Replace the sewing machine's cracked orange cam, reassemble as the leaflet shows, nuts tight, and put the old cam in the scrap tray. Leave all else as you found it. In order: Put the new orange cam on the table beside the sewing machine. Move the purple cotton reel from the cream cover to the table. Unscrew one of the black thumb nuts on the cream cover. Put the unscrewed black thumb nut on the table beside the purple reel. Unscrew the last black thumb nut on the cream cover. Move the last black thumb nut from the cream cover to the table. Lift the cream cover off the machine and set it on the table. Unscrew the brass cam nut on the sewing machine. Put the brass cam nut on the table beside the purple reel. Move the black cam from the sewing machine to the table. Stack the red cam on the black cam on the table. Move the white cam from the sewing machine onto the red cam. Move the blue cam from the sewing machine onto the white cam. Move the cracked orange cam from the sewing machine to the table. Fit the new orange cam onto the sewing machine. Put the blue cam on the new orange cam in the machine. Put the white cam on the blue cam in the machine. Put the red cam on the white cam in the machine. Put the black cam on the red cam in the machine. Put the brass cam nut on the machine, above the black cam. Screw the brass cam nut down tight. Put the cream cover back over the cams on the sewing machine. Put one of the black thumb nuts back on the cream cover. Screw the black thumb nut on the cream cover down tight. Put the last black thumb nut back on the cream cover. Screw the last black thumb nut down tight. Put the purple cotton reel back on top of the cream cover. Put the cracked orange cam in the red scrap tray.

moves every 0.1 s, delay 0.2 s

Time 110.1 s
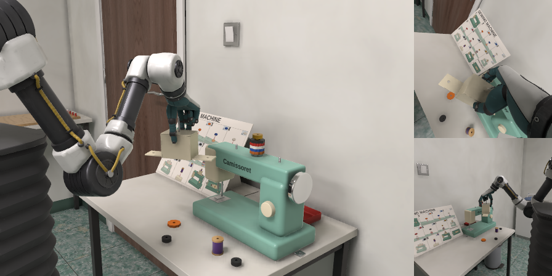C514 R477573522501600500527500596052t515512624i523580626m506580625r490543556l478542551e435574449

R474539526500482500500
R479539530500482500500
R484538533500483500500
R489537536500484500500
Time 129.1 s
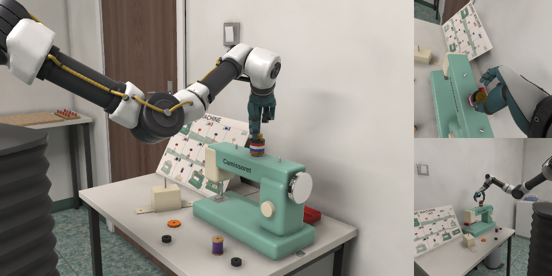C514 R535567523500600500511500599054t516511625i524580625m507579625r490540566l479539560e473542455

R510498504t499506500
R509498506
R507498509t498510499
R503498512t498512499
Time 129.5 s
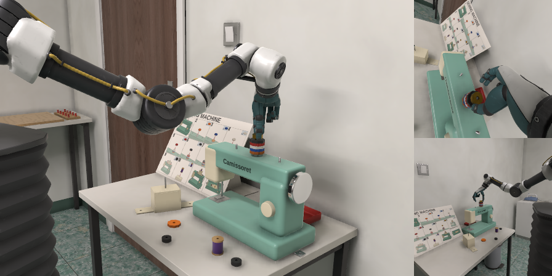C514 R539567524500600500511500599057t516507625i524580625m507579625r490540566l479539560e473538459

R498497514t500513499
R493497513t503513499
R489498510t507511500
R486498505t508506500
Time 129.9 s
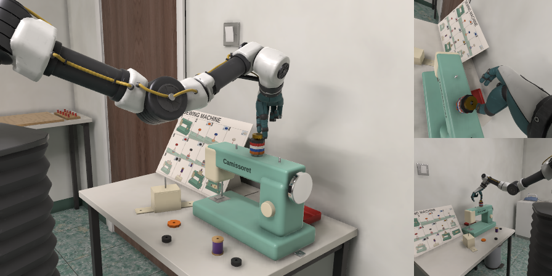C514 R540567529500600500511500599048t509516623i524580625m507579625r490540566l479539560e473535464

R486499499t507500501
R488499494t505496501
R491499491t503493501
R494499489t500491501
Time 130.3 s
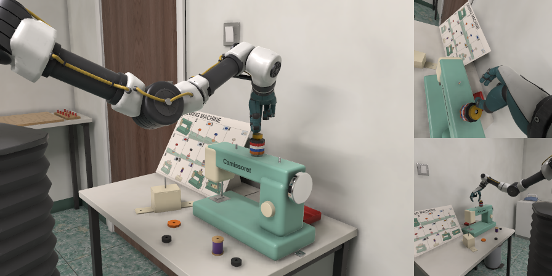C514 R535567530500600500511500599040t518525623i524580625m507579625r490540566l479539560e471539462

R498499487t498489501
R503499487t496488501
R508499488t493487501
R512499492t490488501
